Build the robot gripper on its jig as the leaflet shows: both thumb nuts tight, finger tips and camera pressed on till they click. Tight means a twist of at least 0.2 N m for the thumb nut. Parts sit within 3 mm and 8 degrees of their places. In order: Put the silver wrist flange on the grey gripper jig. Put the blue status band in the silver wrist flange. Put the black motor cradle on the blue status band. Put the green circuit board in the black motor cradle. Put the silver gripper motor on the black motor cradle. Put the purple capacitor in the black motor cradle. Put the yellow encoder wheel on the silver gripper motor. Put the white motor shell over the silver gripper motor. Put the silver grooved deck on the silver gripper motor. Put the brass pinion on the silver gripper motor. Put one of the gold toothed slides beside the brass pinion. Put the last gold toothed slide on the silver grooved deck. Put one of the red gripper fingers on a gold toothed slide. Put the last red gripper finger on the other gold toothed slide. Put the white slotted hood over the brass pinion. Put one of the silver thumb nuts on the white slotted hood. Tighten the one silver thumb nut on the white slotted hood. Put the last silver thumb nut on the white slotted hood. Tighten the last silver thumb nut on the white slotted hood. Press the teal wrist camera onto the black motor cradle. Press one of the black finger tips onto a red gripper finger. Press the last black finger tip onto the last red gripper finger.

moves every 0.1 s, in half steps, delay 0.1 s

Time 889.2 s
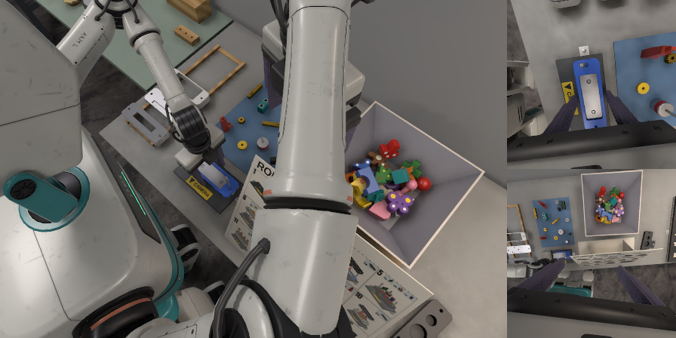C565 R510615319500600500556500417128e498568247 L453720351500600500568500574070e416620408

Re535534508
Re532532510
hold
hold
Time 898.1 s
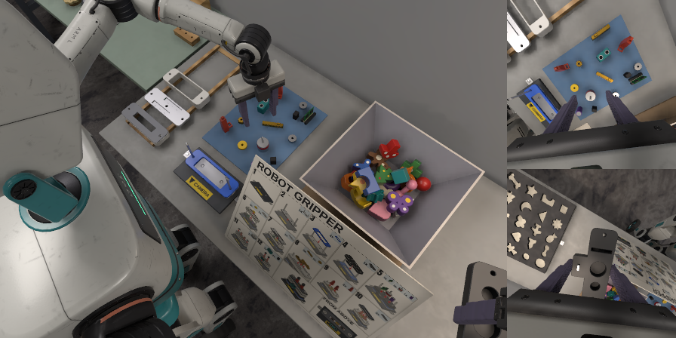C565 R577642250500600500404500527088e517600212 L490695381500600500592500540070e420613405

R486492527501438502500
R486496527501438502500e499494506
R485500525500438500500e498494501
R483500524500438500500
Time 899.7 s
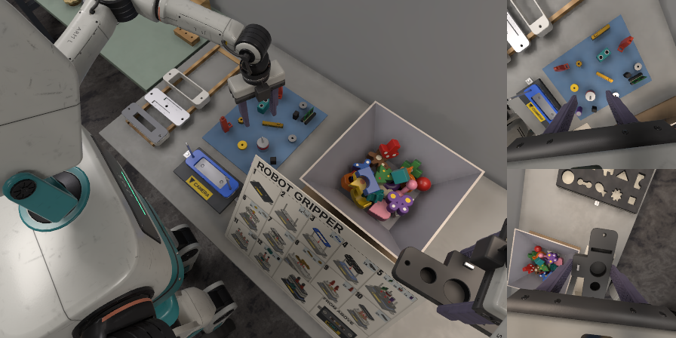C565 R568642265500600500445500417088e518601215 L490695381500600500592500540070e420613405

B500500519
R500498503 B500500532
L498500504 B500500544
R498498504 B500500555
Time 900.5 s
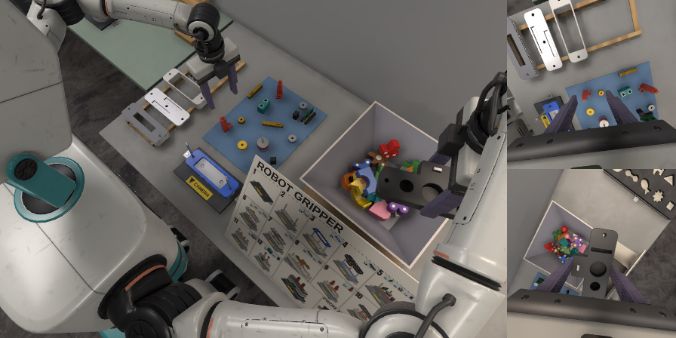C565 R566642314500600500472500404088e533600252 L456695402500600500576500566070e383613404

B500500571
B500500567
B500500560
B500500551
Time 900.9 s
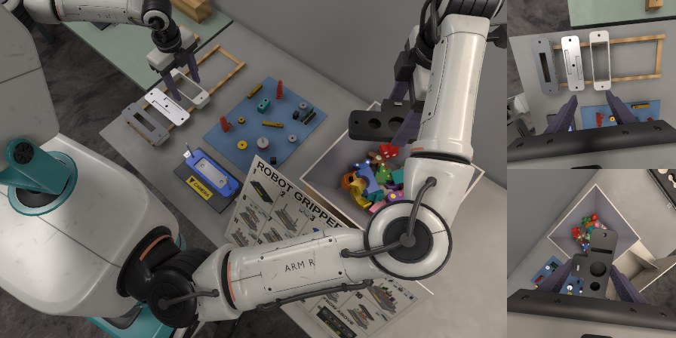C565 R556642347500600500493500400088e537600279 L431695410500600500560500580070e358613396

R502500498 B500500540
L502500498 B501500528
B500500515
R502500498 L504500500
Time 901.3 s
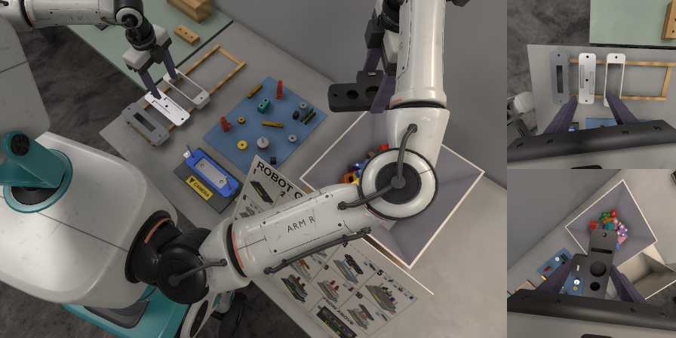C565 R549642360500600500502500400088e537600291 L419695411500600500553500585070e348613392

hold
hold
R500498500500502500500
hold
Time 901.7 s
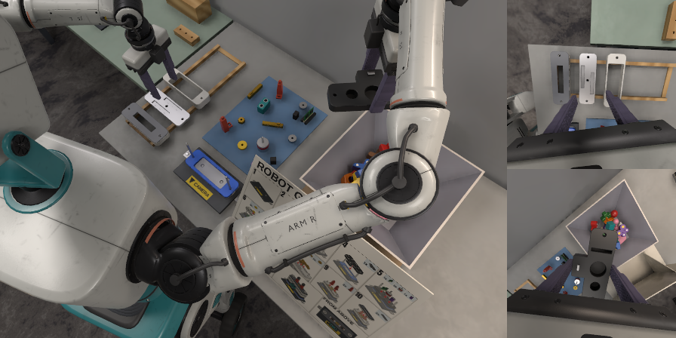C565 R550643360500600500501500400088e537601290 L419695411500600500553500585070e348613392

hold
hold
R484506503500490500500
R462514507500476500500
R439526511500462500500
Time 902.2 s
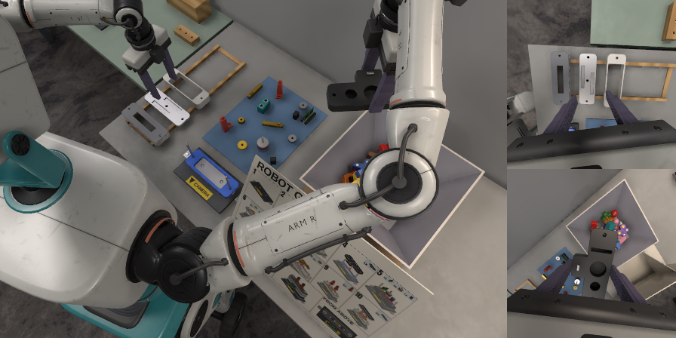C565 R547644360500600500507500400088e537601290 L419695411500600500553500585070e348613392

R421534515500450500500
R411538517500442500500
R407538518500440502500
R403540518498438502500e496506522
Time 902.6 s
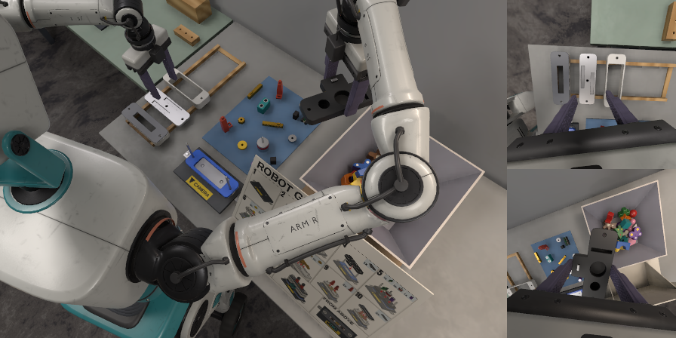C565 R530651363501600500545500411088e538604292 L419695411500600500553500585070e348613392

R403542518498438502500e492500527
R403542518500438502500
R405540518500438502500
R405540516500438500500
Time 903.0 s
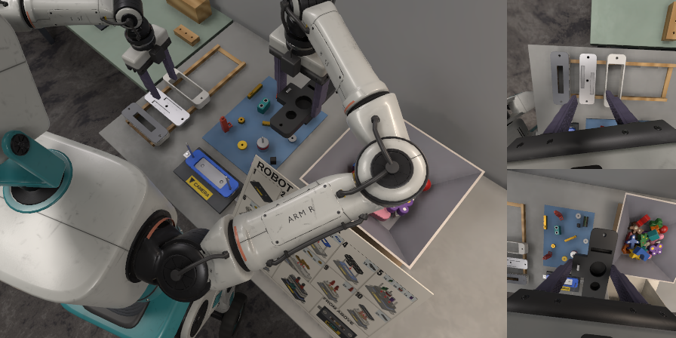C565 R508661367500600500581500442088e535605299 L419695411500600500553500585070e348613392

R405540514500440500500
R406540506500440500500
R411538497500440502500e481504538
R425532490500448502500
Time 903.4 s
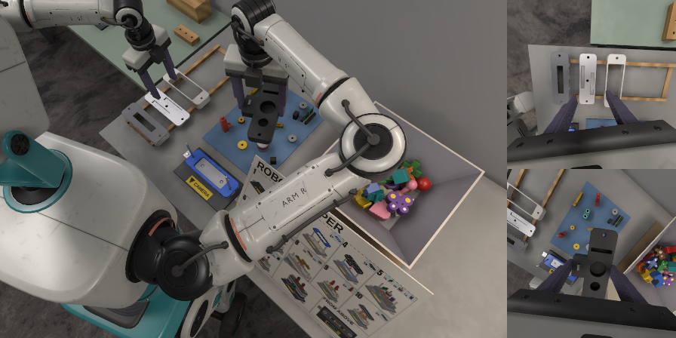C565 R487670369501600500599499486088e531607309 L419695411500600500553500585070e348613392

R439526485500456502500
R444524480500460500500
R446524474500460500500
R448524472500460500500
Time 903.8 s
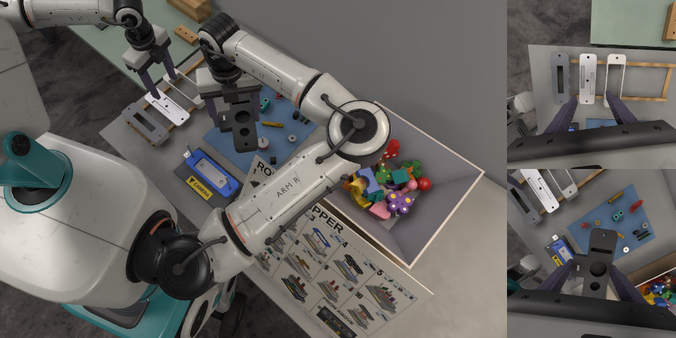C565 R473677365500600500598500520088e528608314 L419695411500600500553500585070e348613392

R449524468500462500500
R451522466500464502500
R453522464500462502500e489500515
R453522464498462500500e486502521
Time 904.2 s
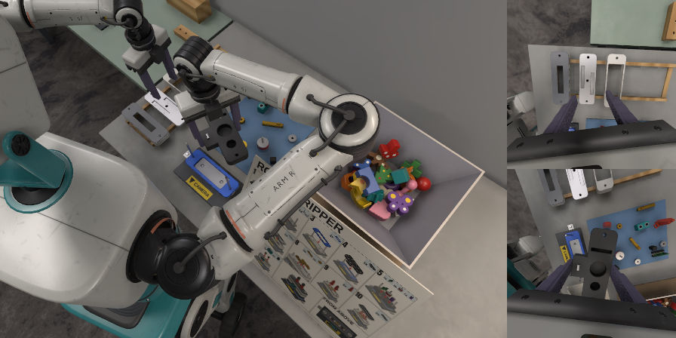C565 R462682357500600500588500548088e526610318 L419695411500600500553500585070e348613392

R451522464500464500500e482508526
R455530466500466500500e482512526
R464534471500470500500e484514523
R479534484498482500500e489516517
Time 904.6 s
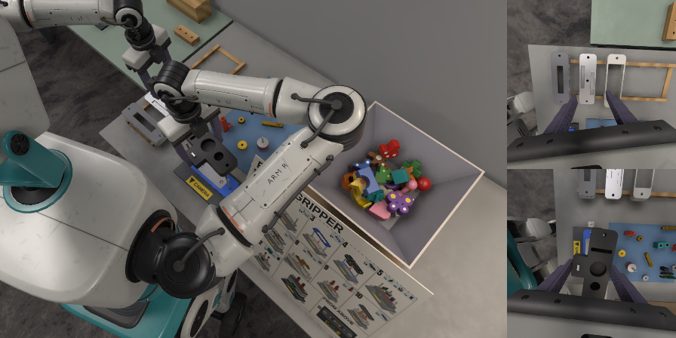C565 R453687350500600500573499568088e523611323 L419695411500600500553500585070e348613392

R492530495
R498518500
hold
hold
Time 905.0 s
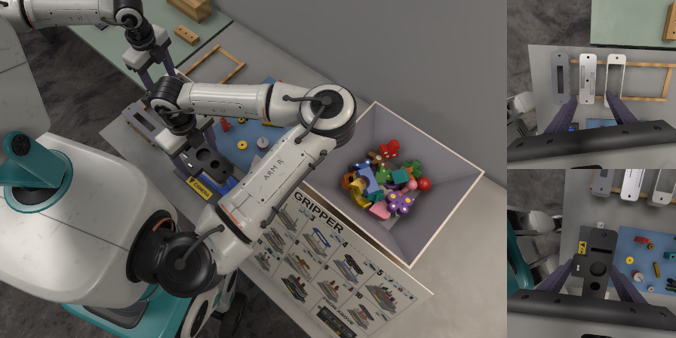C565 R450694348500600499567500574088e521615325 L419695411500600500553500585070e348613392

R500500500
hold
R500500500
hold
R500500500
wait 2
R502504500502500500500
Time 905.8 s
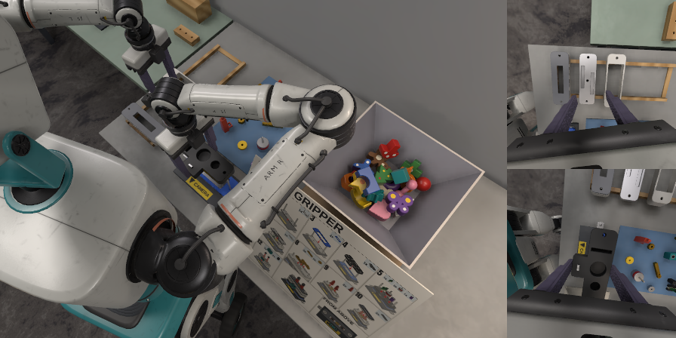C565 R450694348500600500568500574088e521615326 L419695411500600500553500585070e348613392

R502510500
R500512500500500502500
R500512500
R500518500
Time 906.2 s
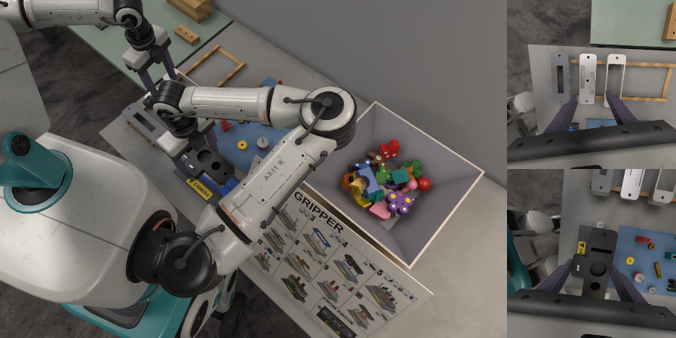C565 R450696348500600500567500574088e521616325 L419695411500600500553500585070e348613392

R500526500
R500538500
R500550500
R500554500
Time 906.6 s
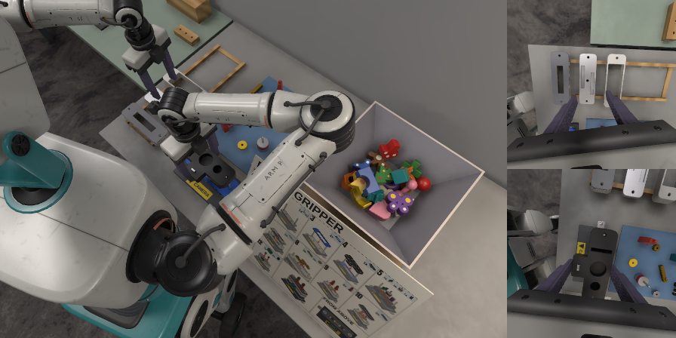C565 R450704348499600500567500574088e521621327 L419695411500600500553500585070e348613392

R500550500
R500542500
R500534500
R500522500
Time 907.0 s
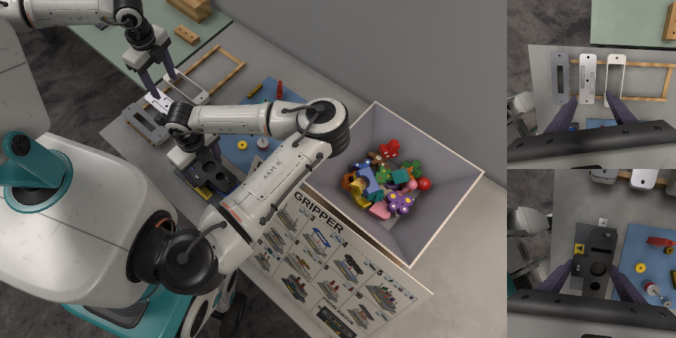C565 R450715348499600500567500574088e520627328 L419695411500600500553500585070e348613392

R500512500
hold
hold
R500502500500500500513
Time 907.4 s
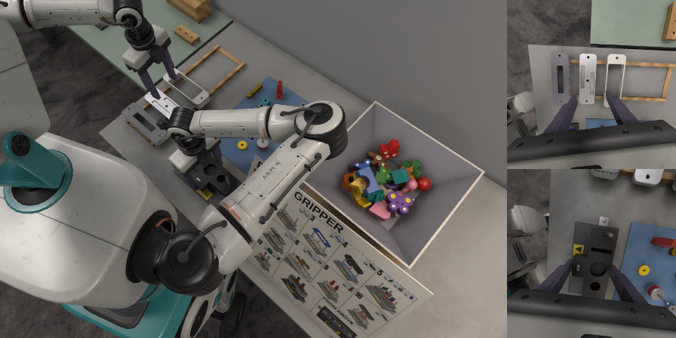C565 R450717348500600500567500574088e520628328 L419695411500600500553500585070e348613392

R500500500
hold
hold
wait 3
R500482500
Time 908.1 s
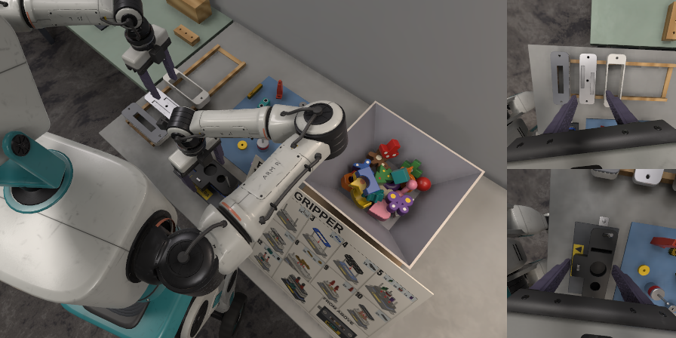C565 R450717348500600500567500574101e520628328 L419695411500600500553500585070e348613392

R502464502500502500460e504474496
R517454511500510500460e515464485
R538452523500522500460
R561464539500536500500
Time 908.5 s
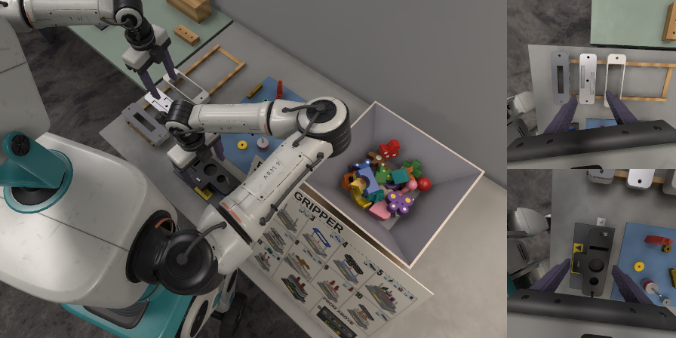C565 R453709350500600500572500570098e523622325 L419695411500600500553500585070e348613392

R578480550500546500460
R583486553500548500460
R585488553500548500460
R585490553500550498460
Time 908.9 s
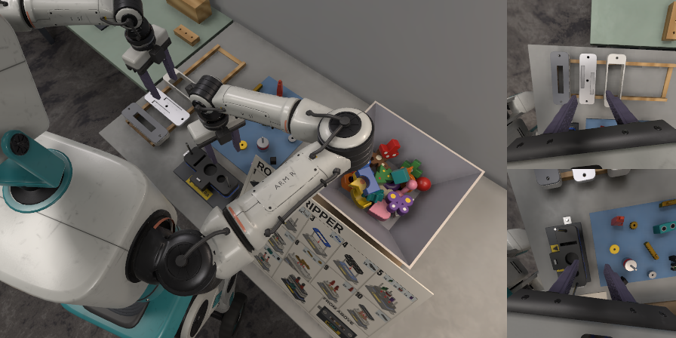C565 R470704361499600500591501542060e530621316 L419695411500600500553500585070e348613392

R585492555500550498471
R585494555500548500500
R587498553500550500500
R585502553500550498500e498498502
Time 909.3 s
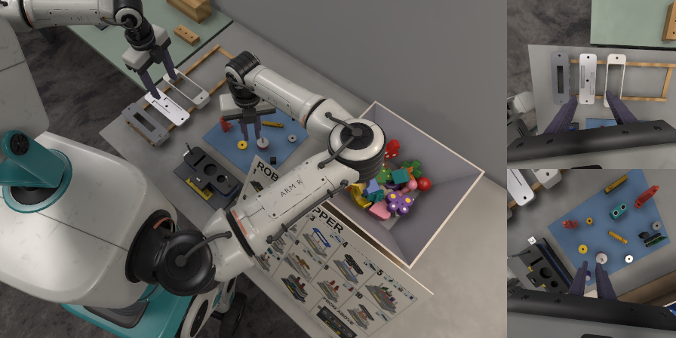C565 R486702372499600500600501509020e532621313 L419695411500600500553500585070e348613392

R585504555500548498500
R585506555502548498500
R585510553502550498500
R585510553502550498500
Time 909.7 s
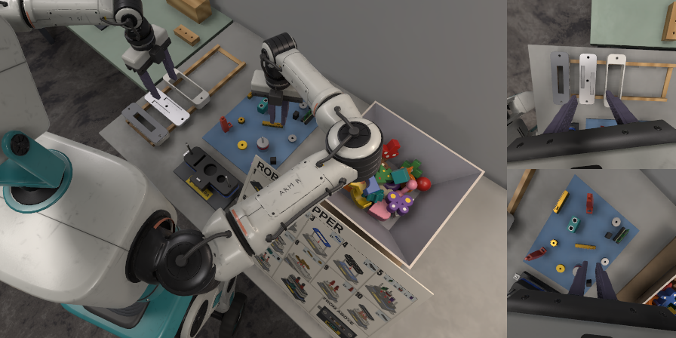C565 R507703385499600500594500467020e530623316 L419695411500600500553500585070e348613392

R583512553502548498500
R572520548502542498500
R559528539502534498500
R534532523502520498500
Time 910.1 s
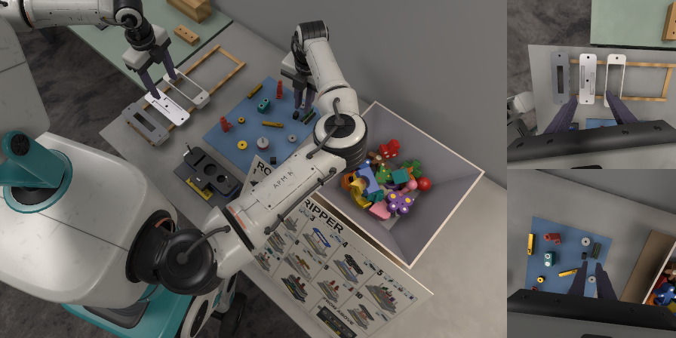C565 R524707396499600500577500437020e524628323 L419695411500600500553500585070e348613392

R511530509
R500518502
hold
R500502502
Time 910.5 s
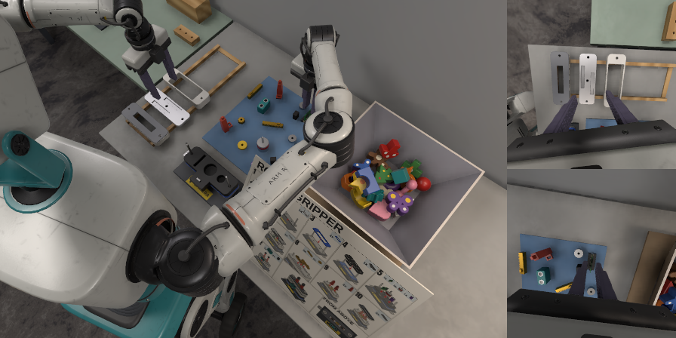C565 R527712398500600500573500432020e523630325 L419695411500600500553500585070e348613392

R500502502500500500500
hold
hold
R498514498
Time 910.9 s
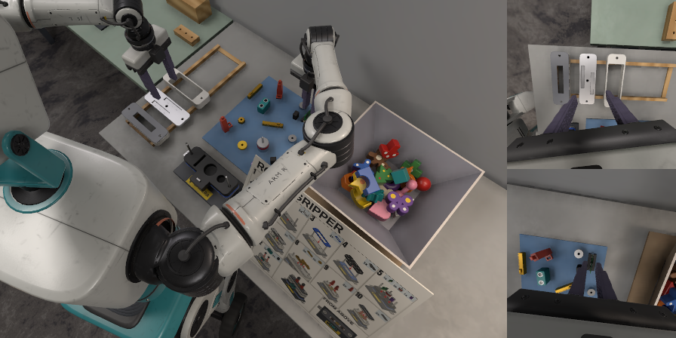C565 R527712399500600500573500432020e523630325 L419695411500600500553500585070e348613392

R496528496500498500500
R498532498
R500526500
R500514500
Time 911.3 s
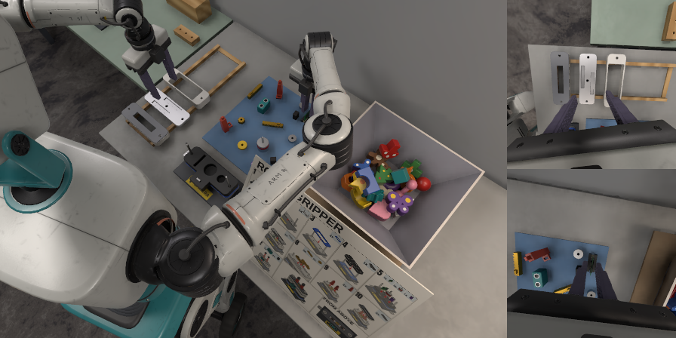C565 R527718398500600500574500433020e522633325 L419695411500600500553500585070e348613392

hold
hold
R500500500500500500480
R500500500
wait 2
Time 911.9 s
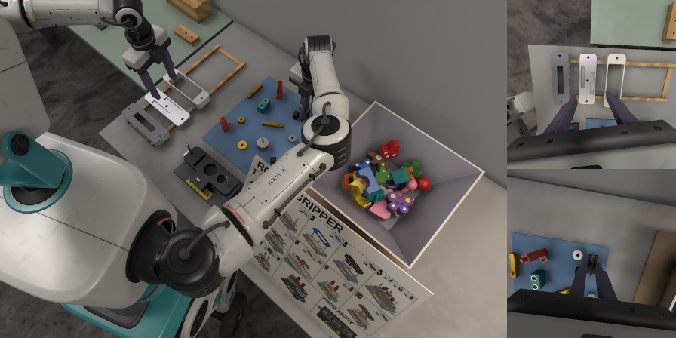C565 R527719398500600500574500433020e522634325 L419695411500600500553500585070e348613392

hold
hold
R500500500
hold
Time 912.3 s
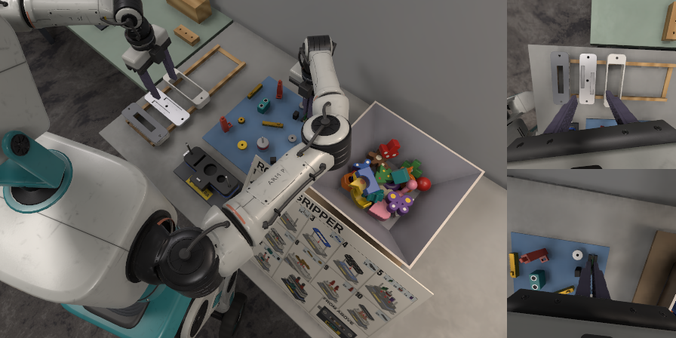C565 R527719398500600500574500433005e522634325 L419695411500600500553500585070e348613392

hold
R500482500
R498462500
R490446497
R477440490
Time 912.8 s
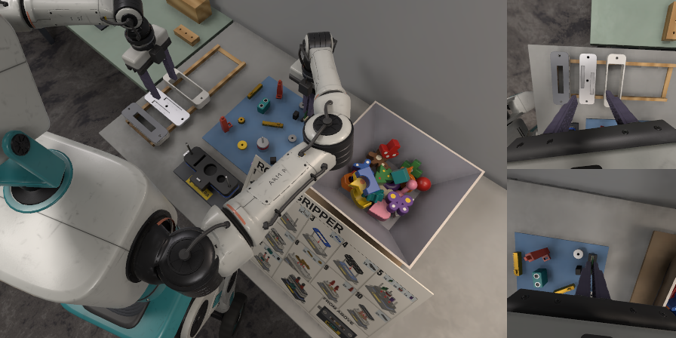C565 R526713398500600500574500433005e524630324 L419695411500600500553500585070e348613392

R464452483
R452470476e514472481
R446484472e513478483
R444490475e509486487
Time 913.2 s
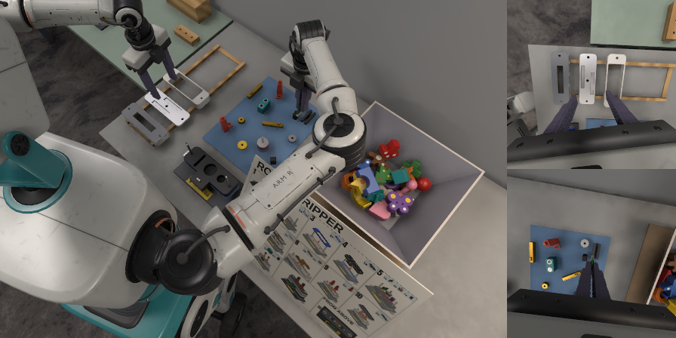C565 R517704394501600501574500433005e528624319 L419695411500600500553500585070e348613392

R444494475498502502500e507488487
R442492473
R442492473
R444492473
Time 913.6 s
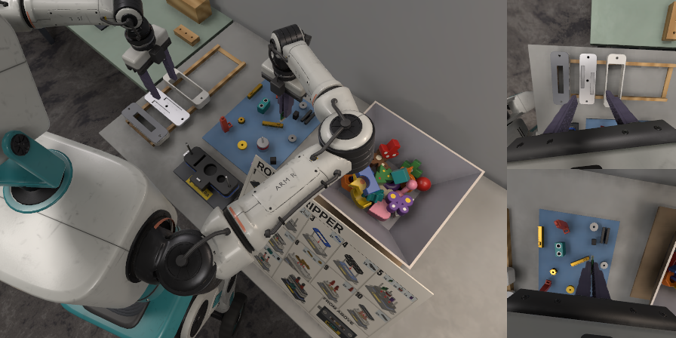C565 R505702388500600500574500432005e529621317 L419695411500600500553500585070e348613392

R442492473
R442492473
R442492475
R442492475
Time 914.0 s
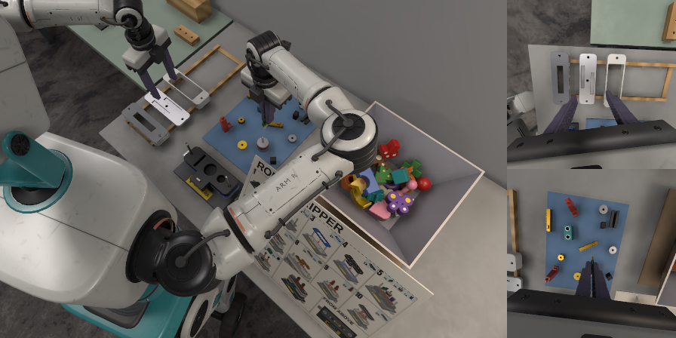C565 R492701381500600500573500432005e529619317 L419695411500600500553500585070e348613392

R444492473
R444492473
R442492475
R442492475
